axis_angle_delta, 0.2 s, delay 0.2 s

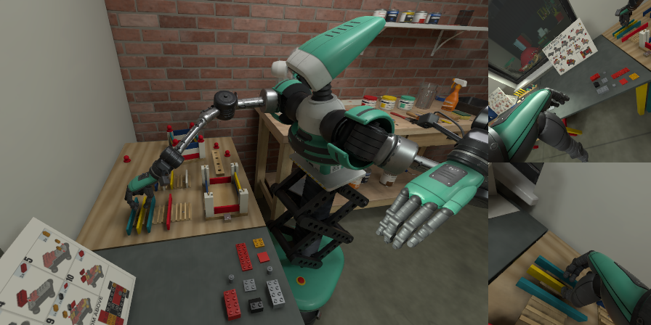R 739 -56 820, 13 -3 -99, 98 -17 14, 16, tips 15 32 124, 24 62 125, 6 62 125, -10 40 66, -21 39 60. L 233 483 1068, 0 1 -100, -100 -1 0, 96, tips 15 12 123, 21 -106 124, 4 -106 125, -13 -107 122, -28 -104 102. Base. Camera 651 649 1385, -34 -78 -52, -92 38 3

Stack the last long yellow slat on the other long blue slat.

right position: 0.0 0.0 -1.0; rotation: 0.38 -0.74 -0.55 0.9; gripper: 1.5; thumb: 0.0 0.0 0.0; index: 0.0 -0.1 0.0; middle: 0.0 -0.1 0.0; ring: 0.0 0.0 -0.1; little: 0.0 0.0 0.0
left position: 0.0 0.0 0.0
